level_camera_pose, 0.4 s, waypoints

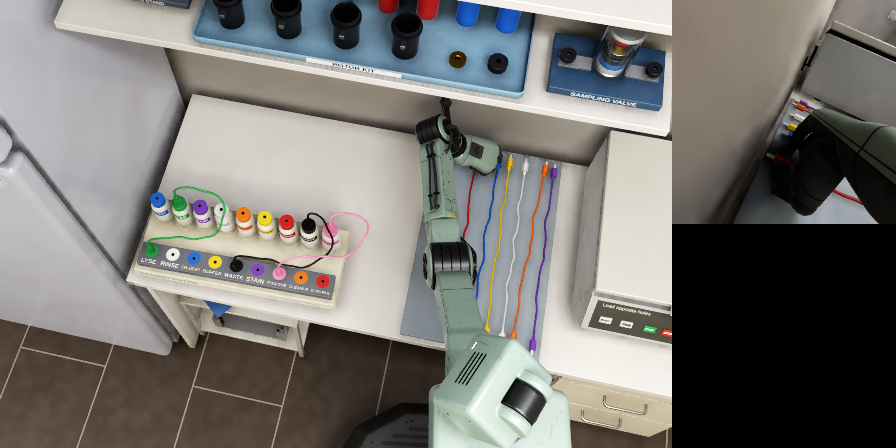R 339 1773 975, 6 97 25, 97 1 -24, 0, tips 23 42 128, 25 69 130, 8 53 77, -13 50 69. Base. Camera 2530, -2 91 41, 100 2 0
R585943494506597525597501476000t500500500i500500500m500500500r500500500 B500500500

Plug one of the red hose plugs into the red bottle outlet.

R585938494506597525597501476000t503524486i505477484m500501499r500502499
